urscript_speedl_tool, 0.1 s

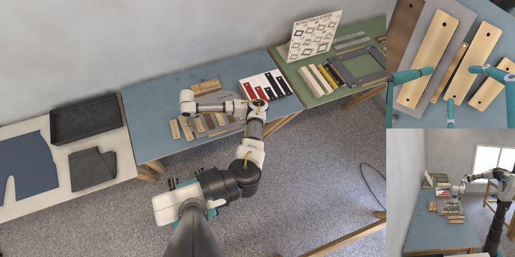R -38 1084 485, 0 100 0, -96 0 -30, 80, tips 0 -45 199, 41 24 200, -40 24 199. Base. Camera 1137, 0 93 36, 100 0 0

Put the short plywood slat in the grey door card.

speedl(in_tool([0.043, 0.231, 0.007, 0.01, 0.01, 0.09]), a=5)
rq_move(142)
set_thumb([0.000, 0.000, 0.000])
set_index([0.000, 0.000, 0.000])
set_middle([0.000, 0.000, 0.000])
set_base([0.000, 0.000, 0.00])
